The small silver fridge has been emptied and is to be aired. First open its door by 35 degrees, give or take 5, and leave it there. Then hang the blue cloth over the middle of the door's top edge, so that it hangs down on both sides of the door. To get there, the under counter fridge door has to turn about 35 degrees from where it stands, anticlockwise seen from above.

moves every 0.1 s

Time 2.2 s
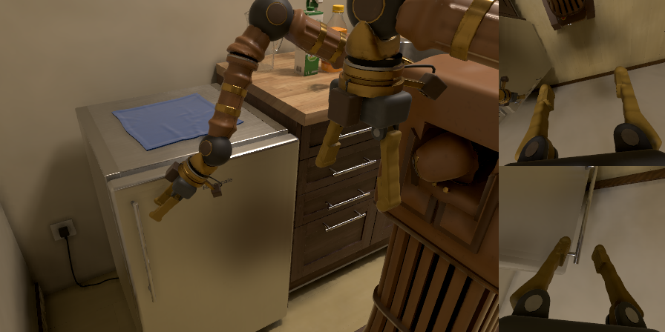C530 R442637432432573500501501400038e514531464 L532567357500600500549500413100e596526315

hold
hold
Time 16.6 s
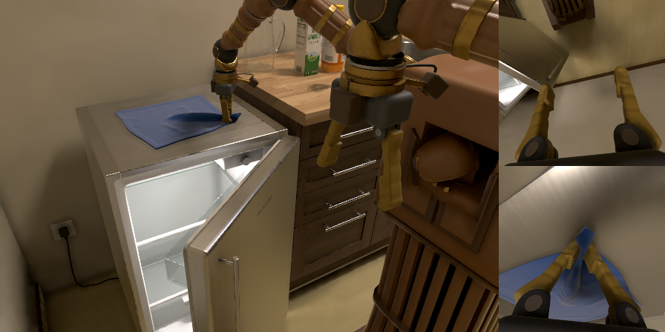C530 R480621530499600500480500402004e524520487 L533567357500600500549500413100e596526315

R502503501
hold
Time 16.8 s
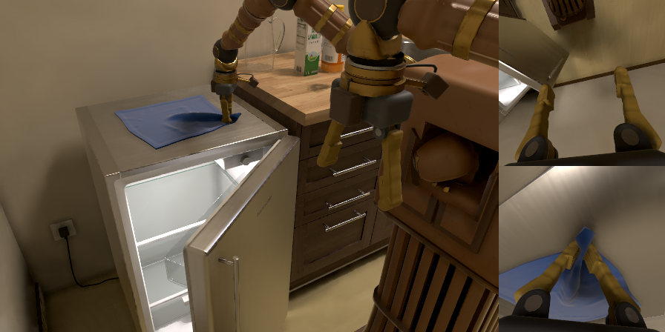C530 R480621530499600500480500402004e524520487 L533567357500600500549500413100e596526315

R502503501500500499490
hold
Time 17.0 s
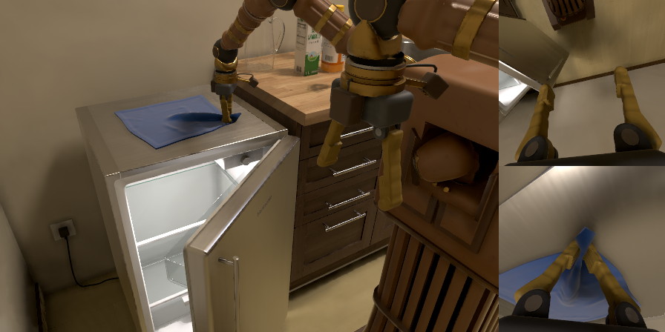C530 R480621530500600500480500402004e524520487 L533567357500600500549500413100e596526315

hold
hold
